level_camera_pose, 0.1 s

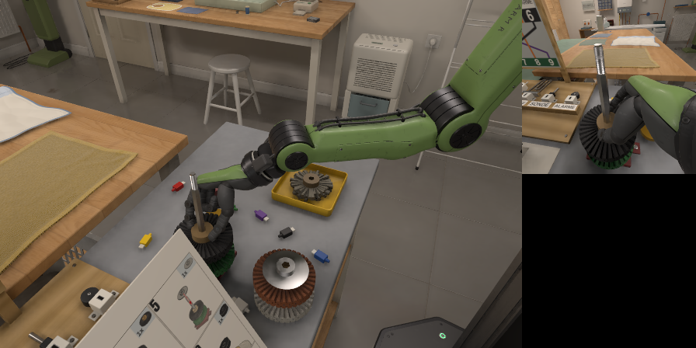R -115 484 443, -34 80 -49, -84 -3 54, 22, tips 15 20 124, 16 68 126, 7 45 63, -10 44 55. Camera 594, -1 63 78, 100 1 0
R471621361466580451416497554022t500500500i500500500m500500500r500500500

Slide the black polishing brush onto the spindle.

R471620361466580451416497554020t500499500i500501500
